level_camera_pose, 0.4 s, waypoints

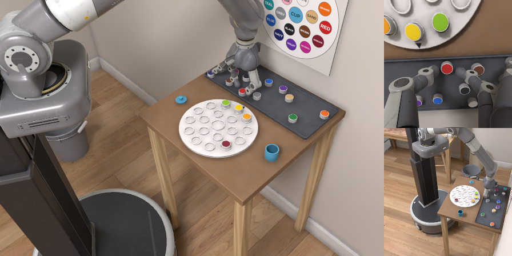R 123 847 1005, -1 100 2, -59 -2 80, 34, tips 0 -31 176, 30 121 160, 0 27 178, -30 124 157. Base. Camera 1687, -5 72 69, 100 7 0
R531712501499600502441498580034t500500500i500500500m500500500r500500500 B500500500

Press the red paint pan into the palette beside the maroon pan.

R531714501499600502441498580009t500508499i500503497m500490498r500499501
